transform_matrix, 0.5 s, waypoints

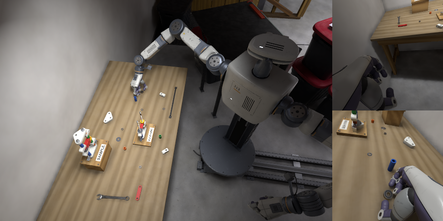R 352 -592 -1, -5 36 -93, 99 14 0, 20, tips 17 22 107, 17 72 107, 6 44 75, -10 40 66, -22 39 59. L 430 338 139, -11 -33 -94, -92 39 -3, 16, tips 18 -26 107, 17 -68 108, 6 -44 74, -10 -40 66, -21 -39 59. Base. Camera 822 240 1157, -35 -43 -83, -74 67 -4
right matrix: -0.129 0.991 -0.045 0.352 0.924 0.137 0.356 -0.592 0.359 0.004 -0.933 -0.001; gripper: 0.020; thumb: 0.017 0.022 0.107; index: 0.017 0.072 0.107; middle: 0.006 0.044 0.075; ring: -0.010 0.040 0.066; little: -0.022 0.039 0.059
left matrix: -0.375 -0.921 -0.107 0.430 -0.860 0.389 -0.330 0.338 0.346 -0.032 -0.938 0.139; gripper: 0.016; thumb: 0.018 -0.026 0.107; index: 0.017 -0.068 0.108; middle: 0.006 -0.044 0.074; ring: -0.010 -0.040 0.066; little: -0.021 -0.039 0.059
base: 0.000 0.000 0.000

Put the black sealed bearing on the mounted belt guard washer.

right matrix: -0.130 0.991 -0.045 0.352 0.924 0.137 0.356 -0.592 0.359 0.004 -0.933 -0.001; gripper: 0.012; thumb: 0.017 0.027 0.107; index: 0.018 0.064 0.108; ring: -0.010 0.040 0.067
left gripper: 0.015; thumb: 0.018 -0.025 0.107; index: 0.018 -0.068 0.108; middle: 0.006 -0.044 0.073
